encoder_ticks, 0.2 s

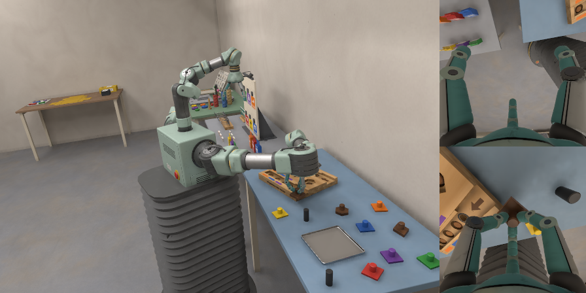R joints 108 65 -110 126 -116 98 10, 389 -310 909, 1 2 -100, -94 -33 -2, 16, tips 0 -17 146, 15 8 146, -13 7 146. L joints 140 36 -122 69 -103 133 -113, 502 316 1216, 0 0 -100, 0 -100 0, 142, tips 0 82 147, 71 -41 147, -71 -41 147. Torso joints 309. Base. Camera -463 -1268 1648, 42 83 -37, 86 -49 -11
3274,2785,801,3477,727,3162,2164,16,0,-17,146,15,8,146,-13,7,146,3646,2457,657,2828,871,3567,758,142,0,82,147,71,-41,147,-71,-41,147,309,0,0,2048

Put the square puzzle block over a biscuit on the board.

3252,2669,834,3431,756,3130,2269,1,0,-6,140,0,0,138,1,0,138,3647,2456,656,2825,871,3569,756,142,0,82,147,71,-41,147,-71,-41,147,308,0,0,2048
